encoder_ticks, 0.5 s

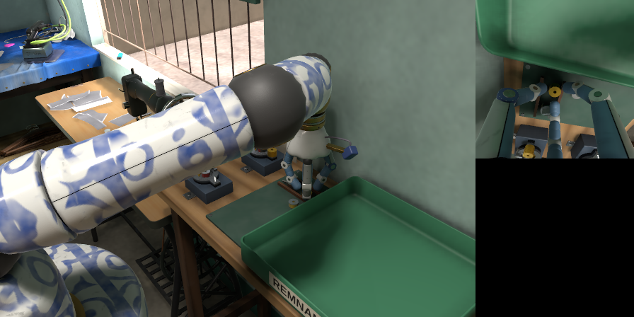R joints 25 76 65 69 -67 73 -123, 644 46 32, 0 -1 -100, -93 35 0, 30, tips 0 -23 146, 20 11 146, -20 12 147. Torso joints 518. Base. Camera 47 -451 588, 54 65 -53, 75 -66 -5
2337,2914,2789,2828,1283,2882,654,30,0,-23,146,20,11,146,-20,12,147,518,0,0,2048

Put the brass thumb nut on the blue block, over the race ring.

2337,2916,2787,2828,1281,2879,654,25,0,-20,147,17,10,146,-17,10,147,518,0,0,2048
